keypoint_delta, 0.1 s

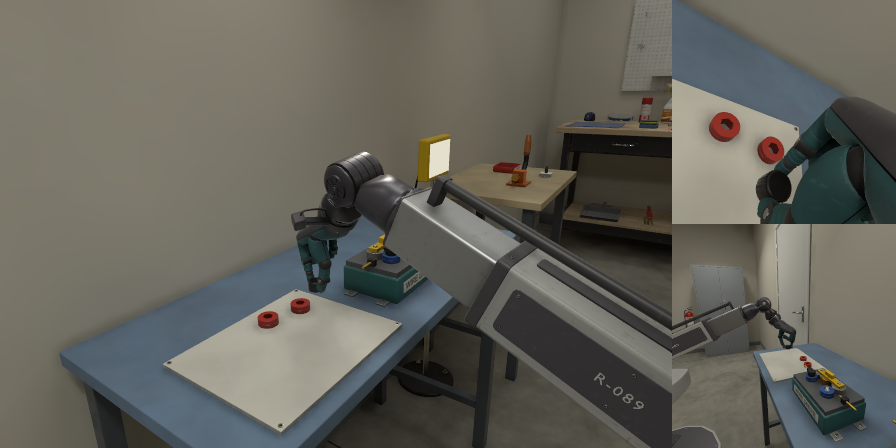R -46 340 737, 0 100 0, -50 0 87, 5, tips 15 27 122, 16 63 122, 7 32 71, -8 28 65, -17 31 57. Base. Camera 1255, -1 31 95, 100 2 0

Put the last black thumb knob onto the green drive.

R534487541498500507501500496t502518495i502487497m500500500r500501498l500500500 B500500500
